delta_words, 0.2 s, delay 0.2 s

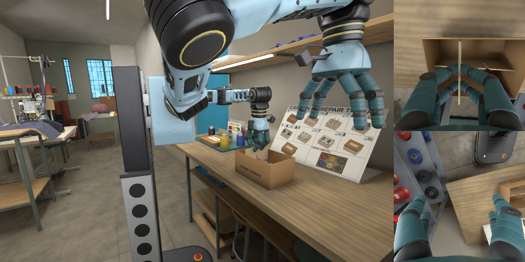R 270 59 359, 0 100 0, -20 0 98, 112, tips 19 -66 131, 19 66 131, -19 66 131, -19 -66 131. L 244 237 733, -2 100 5, 44 5 -90, 0, tips 19 7 130, 19 -6 131, -19 -6 130, -19 7 131. Base. Camera 354, -1 20 98, 100 5 0

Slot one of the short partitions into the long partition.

R right 0 tipaway 0 L left 1 down 30 tipaway 0 open 1t500486493i500523486m500523486r500477486 B500500500
